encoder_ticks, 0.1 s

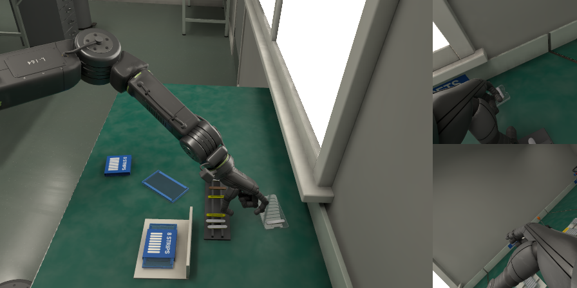R joints 45 43 -32 121 82 -37 74, 485 -30 322, -16 98 -10, 98 16 8, 81, tips 13 -10 103, 18 89 104, 3 90 105, -11 90 102, -24 88 86. L joints 72 104 -99 86 71 -26 65, 376 681 33, 29 -16 -94, -51 -86 -1, 30, tips 13 -10 91, 13 -69 92, 5 -36 62, -8 -34 56, -17 -33 50. Torso joints 649. Base. Camera 740 303 630, -63 49 -61, 58 81 5
2566,2532,1689,3420,2985,1625,2889,81,13,-10,103,18,89,104,3,90,105,-11,90,102,-24,88,86,2869,3229,922,3026,2861,1757,2789,30,13,-10,91,13,-69,92,5,-36,62,-8,-34,56,-17,-33,50,649,0,0,2048

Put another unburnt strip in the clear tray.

2568,2531,1688,3419,2983,1623,2892,81,13,-10,103,18,89,104,3,90,105,-11,90,102,-24,88,86,2874,3312,890,3183,2738,1767,2893,30,13,-10,91,13,-69,92,5,-36,62,-8,-33,55,-18,-33,50,649,0,0,2048
